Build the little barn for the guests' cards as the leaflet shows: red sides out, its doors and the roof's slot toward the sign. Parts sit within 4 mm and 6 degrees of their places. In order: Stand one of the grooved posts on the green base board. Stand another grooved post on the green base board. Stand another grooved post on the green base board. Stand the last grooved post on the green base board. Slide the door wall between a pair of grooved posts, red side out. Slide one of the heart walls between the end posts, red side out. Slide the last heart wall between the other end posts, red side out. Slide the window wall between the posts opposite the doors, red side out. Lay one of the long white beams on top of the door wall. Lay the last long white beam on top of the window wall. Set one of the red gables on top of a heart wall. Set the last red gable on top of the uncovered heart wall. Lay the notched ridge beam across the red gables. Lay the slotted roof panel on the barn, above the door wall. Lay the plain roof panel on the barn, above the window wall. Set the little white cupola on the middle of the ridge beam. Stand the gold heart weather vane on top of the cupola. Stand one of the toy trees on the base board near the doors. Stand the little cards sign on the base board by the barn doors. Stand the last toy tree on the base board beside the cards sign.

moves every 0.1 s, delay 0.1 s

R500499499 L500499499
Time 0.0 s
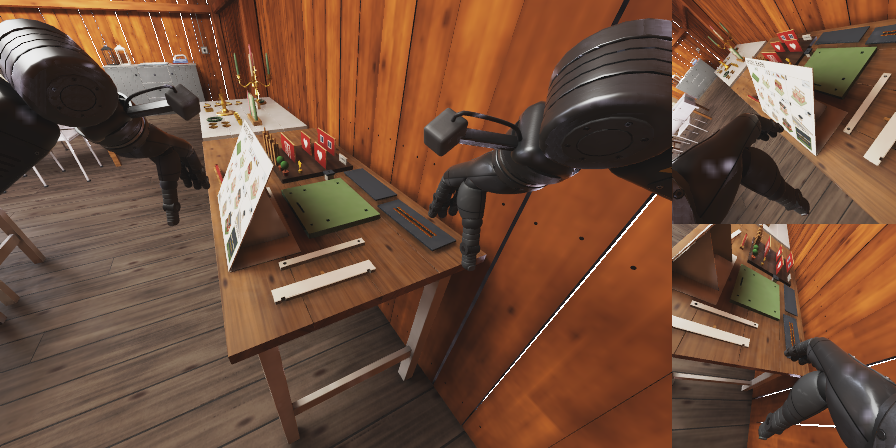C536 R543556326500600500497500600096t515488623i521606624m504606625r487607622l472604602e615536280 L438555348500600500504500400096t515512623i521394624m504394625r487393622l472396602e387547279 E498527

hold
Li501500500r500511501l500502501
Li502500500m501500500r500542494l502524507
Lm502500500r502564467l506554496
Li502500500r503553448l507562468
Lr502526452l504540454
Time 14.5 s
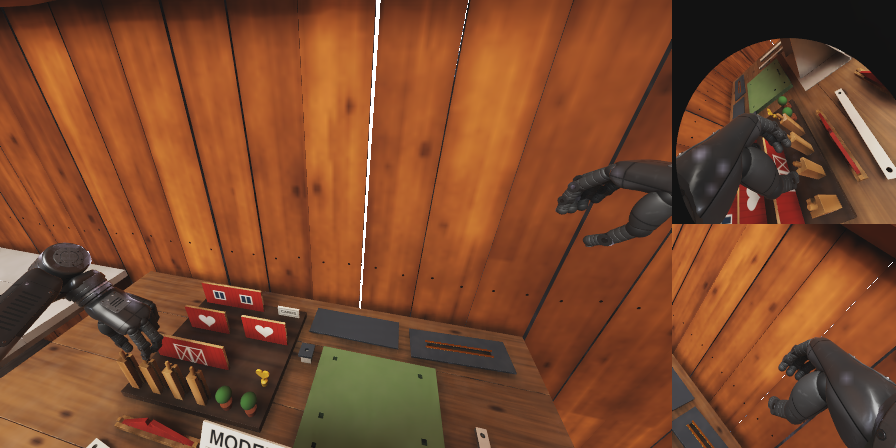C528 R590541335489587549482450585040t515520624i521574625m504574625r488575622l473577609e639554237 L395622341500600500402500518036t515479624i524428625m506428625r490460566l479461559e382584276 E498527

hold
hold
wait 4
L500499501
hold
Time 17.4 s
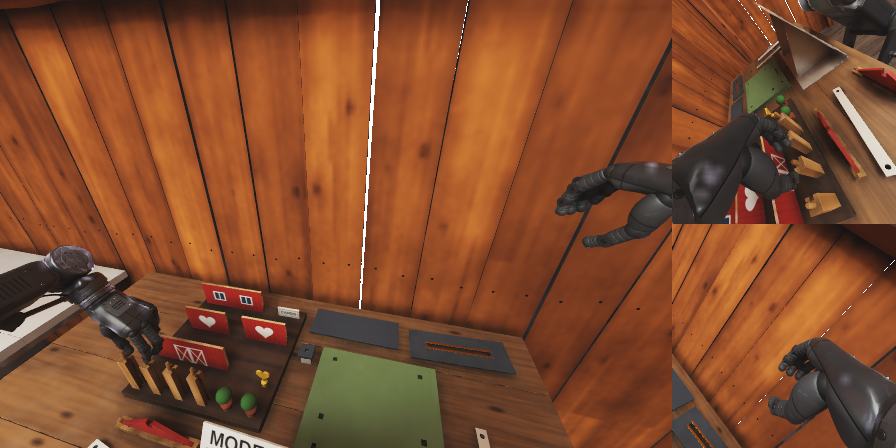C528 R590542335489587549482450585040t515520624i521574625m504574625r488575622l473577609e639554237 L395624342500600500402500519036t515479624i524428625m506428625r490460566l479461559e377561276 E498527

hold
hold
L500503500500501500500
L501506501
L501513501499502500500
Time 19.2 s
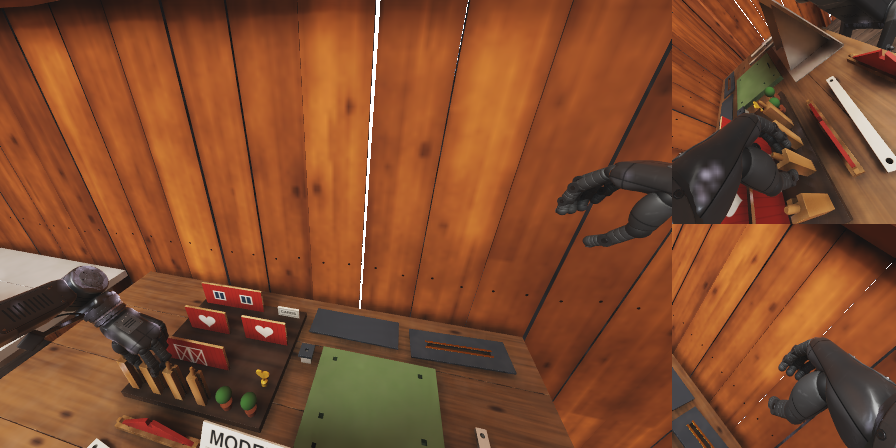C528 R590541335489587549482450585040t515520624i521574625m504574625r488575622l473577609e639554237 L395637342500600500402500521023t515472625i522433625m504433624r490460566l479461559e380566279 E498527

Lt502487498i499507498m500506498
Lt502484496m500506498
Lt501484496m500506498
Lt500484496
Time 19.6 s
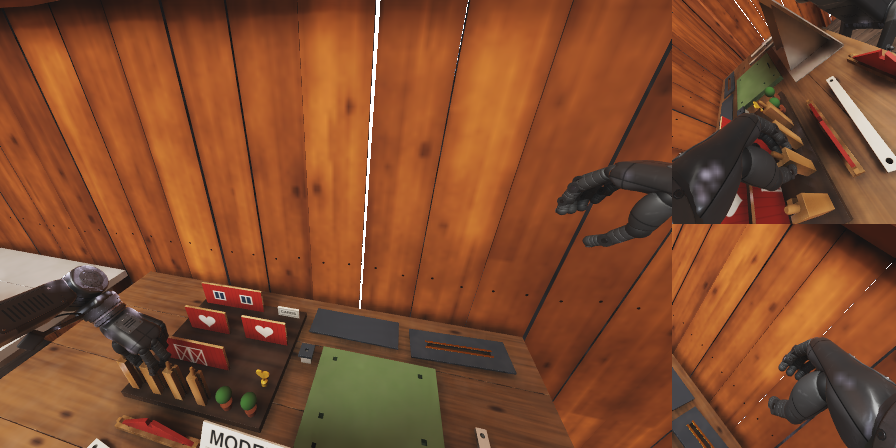C528 R590541335489586549482450585040t515520624i521574625m504574625r488575622l473577609e639554237 L395637342500600500402500521017t516468625i522435624m504436623r490460566l479461559e380566279 E498527

Lt499484495
Lt498483495
Lt498483495
hold
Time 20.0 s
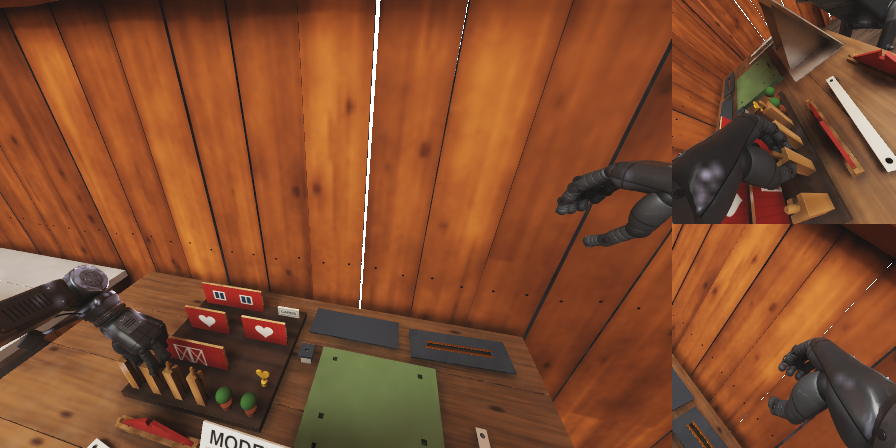C528 R590541335489586549482450585040t515520624i521574625m504574625r488575622l473577609e639554237 L395637342500600500402500521017t515467625i522435624m503435623r490460566l479461559e380566279 E498527

hold
L500495500
L500490500
L500482500
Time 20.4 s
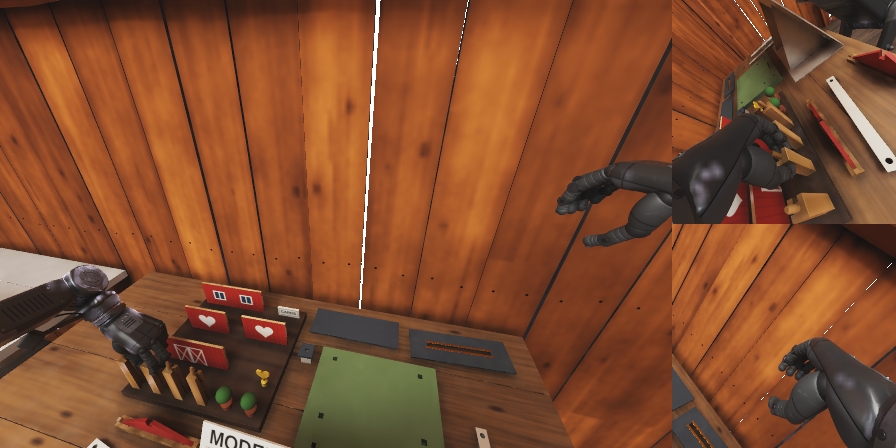C528 R590541335489587549482450585040t515520624i521574625m504574625r488575622l473577609e639554237 L395636342500600499402500521017t514467625i522435624m503435624r490460566l479461559e379566279 E498527

L500475500
L500469500
L500468499
L500468499
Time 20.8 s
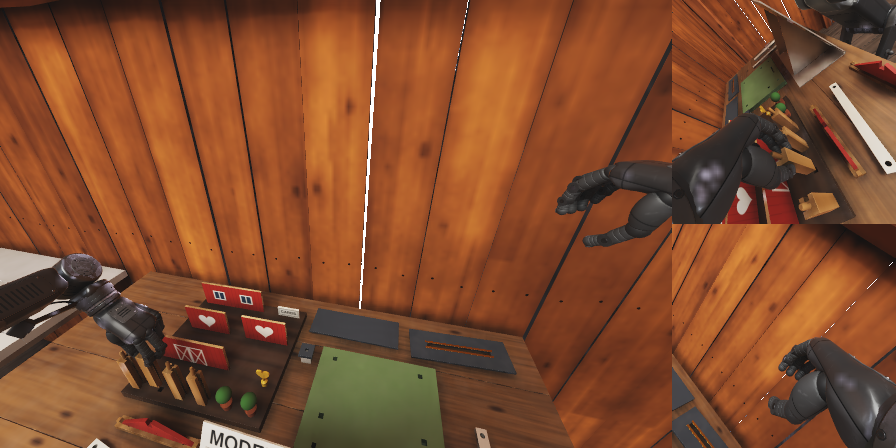C528 R590541335489587549482450585040t515520624i521574625m504574625r488575622l473577609e639554237 L395626342500600500402500521017t514467625i522435624m503435624r490460566l479461559e378562277 E498527

L500468500e498486497
L500468500e499484499
L501467500
L506466498
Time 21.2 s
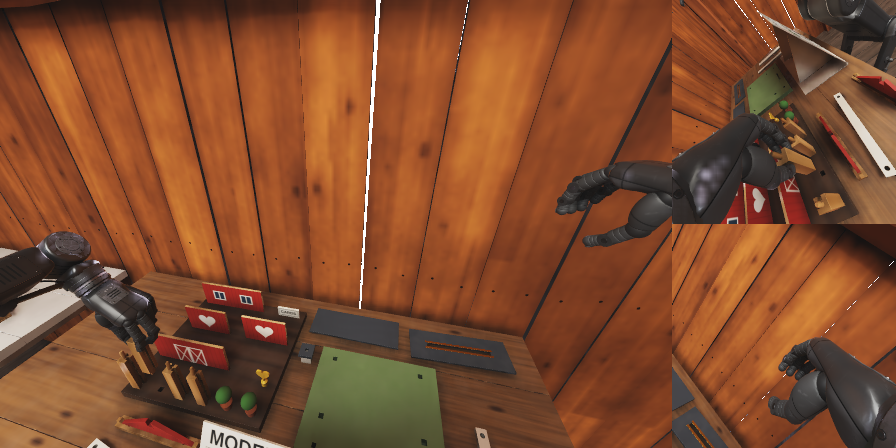C528 R590541335489586549482450585040t515520624i521574625m504574625r488575622l473577609e639554237 L395615342500600500402500521017t514467625i522435624m503435624r490460566l479461559e377557276 E498527

L514464497
L526466495
L538471494
L549481493500501500500
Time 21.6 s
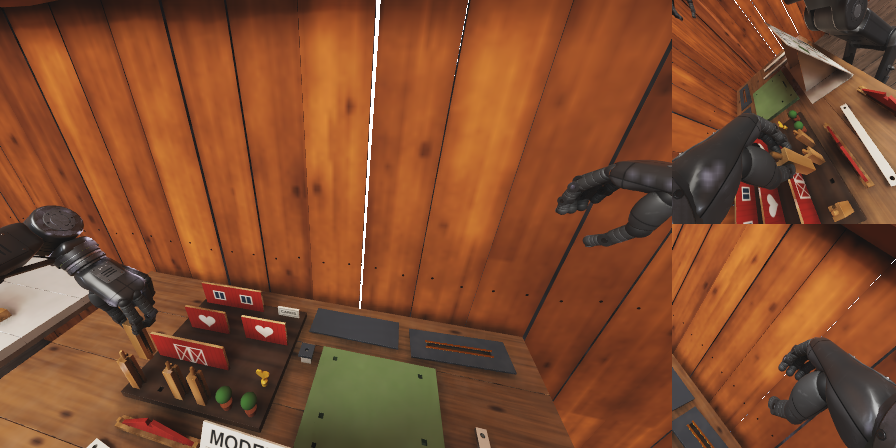C528 R590541335489587549482450585040t515520624i521574625m504574625r488575622l473577609e639554237 L400601341500600500402500521017t514467625i522435624m503435624r490460566l479461559e376553274 E498527

L555491492e502493502
L559498491e503495504
L559503490e505496507
L558510491
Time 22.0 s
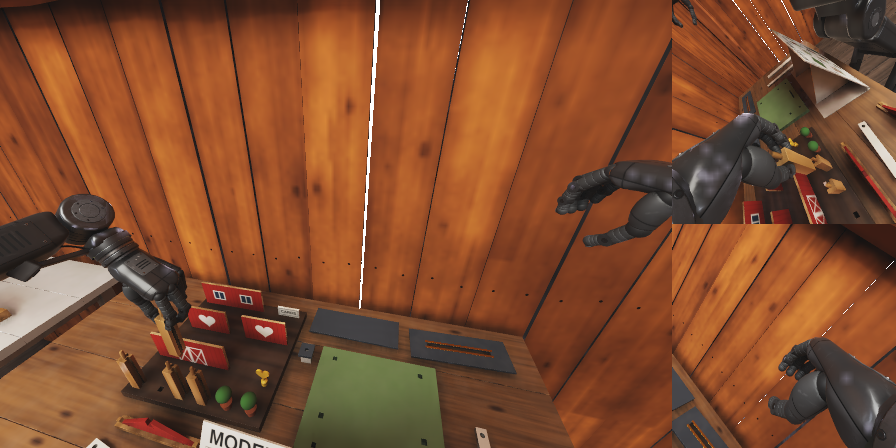C528 R590541335489587549482450585040t515520624i521574625m504574625r488575622l473577609e639554237 L421596338499600500402499522017t514467625i522435624m503435624r490460566l479461559e377550275 E498527

L555516492
L555522492500500500500
L554524492e514505519
L554526491e517504521
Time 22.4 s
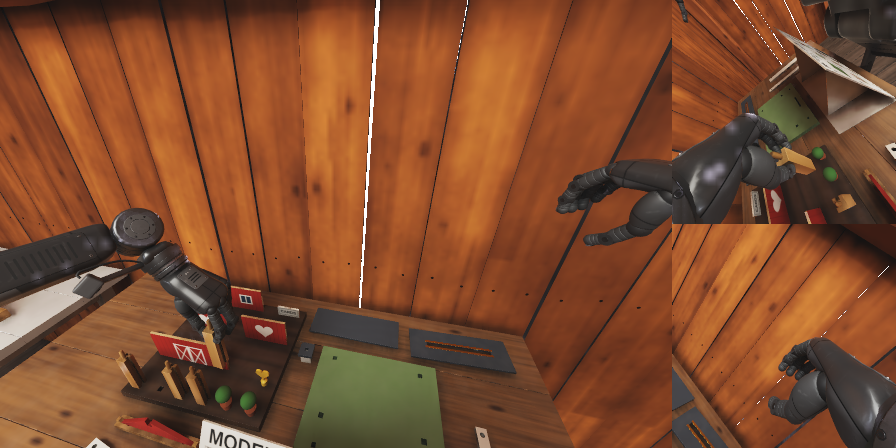C528 R590541335489586549482450585040t515520624i521574625m504574625r488575622l473577609e639554237 L444602335499600499402499522017t514467625i522435624m503435624r490460566l479461559e380551280 E498527

L553526491501501500500e519503522
L553526491e523505524
L553525492
L553526492
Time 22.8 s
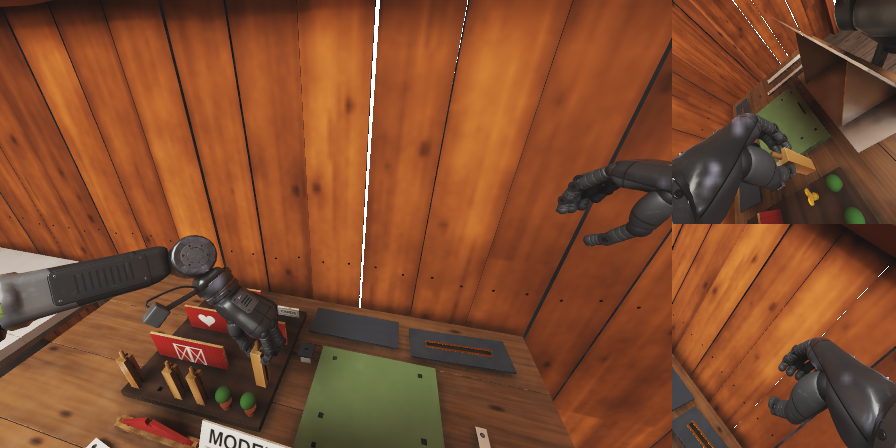C528 R590541335489586549482450585040t515520624i521574625m504574625r488575622l473577609e638554237 L468614331498600500403498523017t514467625i522435624m503435624r490460566l479461559e391553292 E498527

L551526492e531510525
L544525493e529508521
L535523494
L521518496
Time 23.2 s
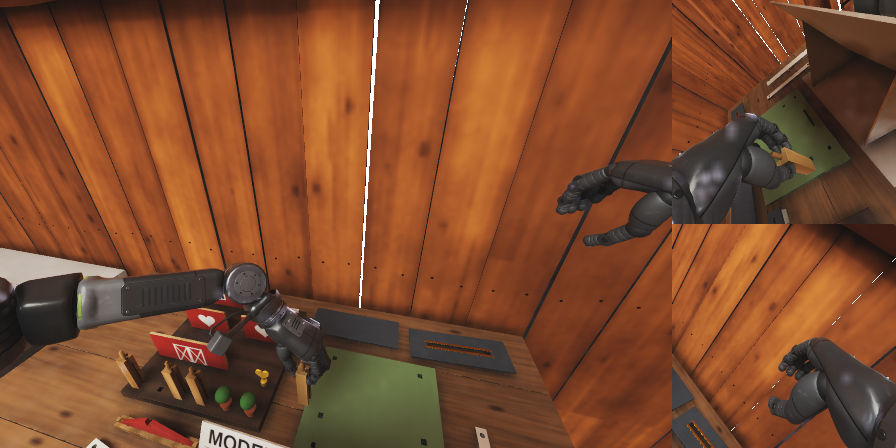C528 R590542335489587549482450585040t515520624i521574625m504574625r488575622l473577609e638554237 L488625328498600500403498523017t514467625i522435624m503435624r490460566l479461559e402557300 E498527

L509513498
L501506499
hold
hold
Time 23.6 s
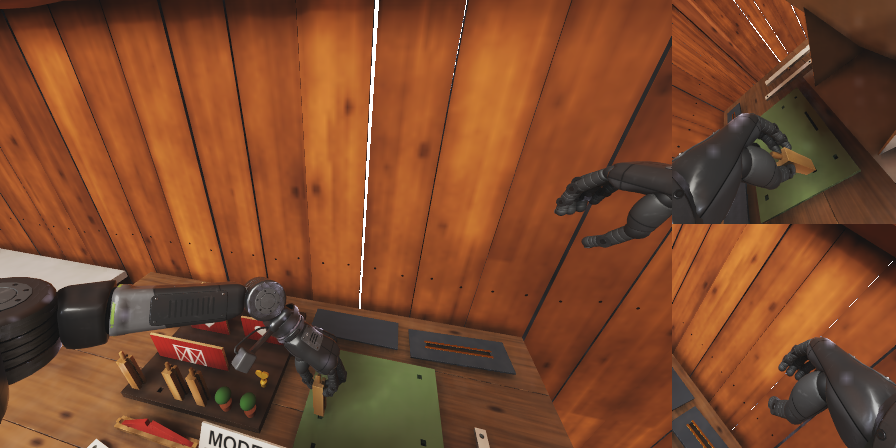C528 R590542335489587549482450585040t515520624i521574625m504574625r488575622l473577609e638554237 L492630328498600500403498523017t514467625i522435624m503435624r490460566l479461559e404560302 E498527

hold
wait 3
L498500500
hold
hold
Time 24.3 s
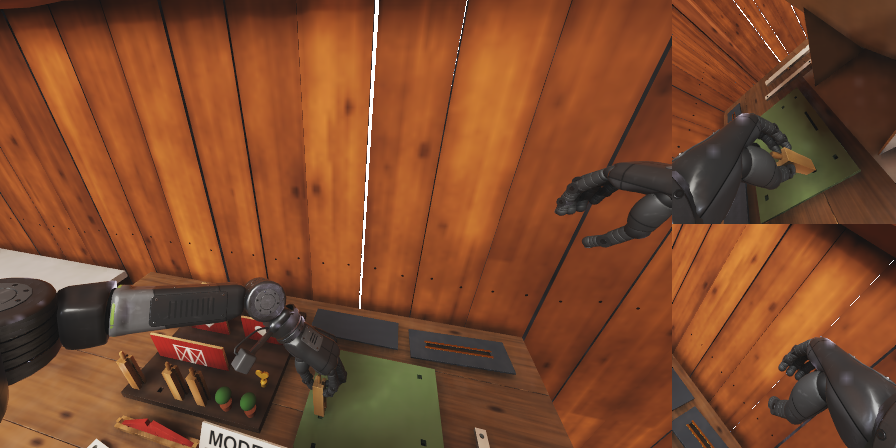C528 R590542335489586549482450585040t515520624i521574625m504574625r488575622l473577609e638554237 L492630328499600500403498523017t514467625i522435624m503435624r490460566l479461559e404560302 E498527

L499499499
hold
E502502
E519519
E547547
E575575
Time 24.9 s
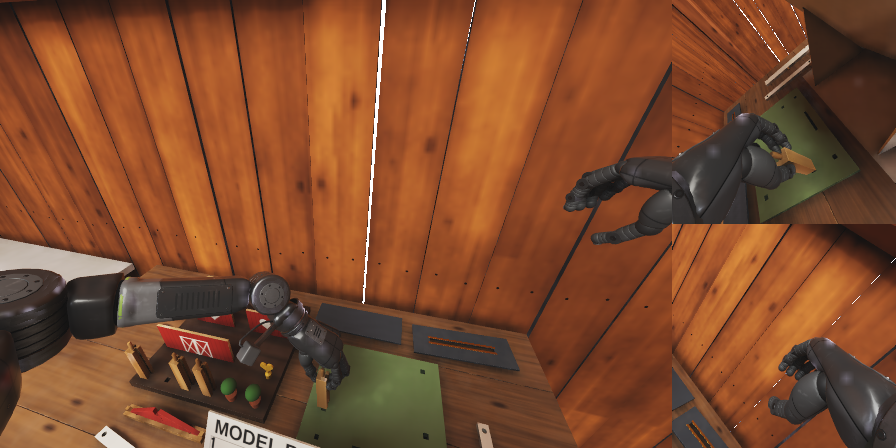C532 R597540329493586550488450586040t515520624i521574625m504574625r488575622l473577609e638553228 L499629329499600500405498530017t514467625i522435624m503435624r490460566l479461559e409558309 E502531

E587587
E576576
E547548
hold
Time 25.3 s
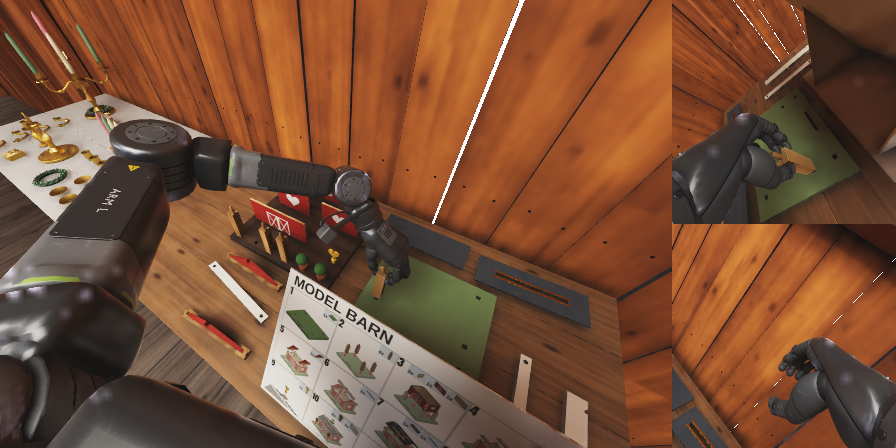C550 R623534298508586550514450585040t515520624i521574625m504574625r488575622l473577609e632547189 L529623328499600501418498557017t514467625i522435624m503435624r490460566l479461559e438552336 E520548

hold
hold
hold
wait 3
L499501500500499499500
